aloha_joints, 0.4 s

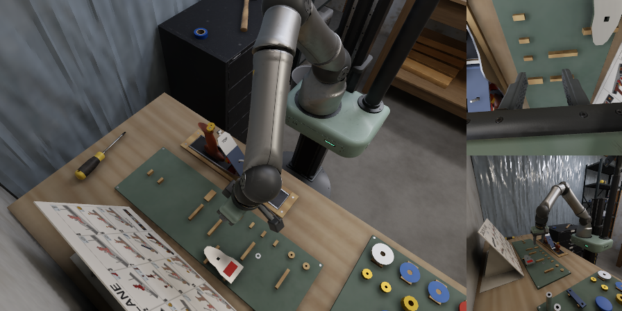R joints 16 40 40 94 -45 68 -50, 579 38 927, -1 -31 -95, 100 0 -1, 48. Torso joints 482. Base. Camera 846 237 1639, -46 -34 -82, -62 78 3
[0.287, 0.691, 0.693, 1.636, -0.781, 1.194, -0.867, 0.44, 0.482, 0.000, 0.000, 0.000]

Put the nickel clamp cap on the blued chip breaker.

[0.304, 0.900, 0.788, 1.277, -0.668, 1.229, -1.049, 0.44, 0.482, 0.000, 0.000, 0.000]
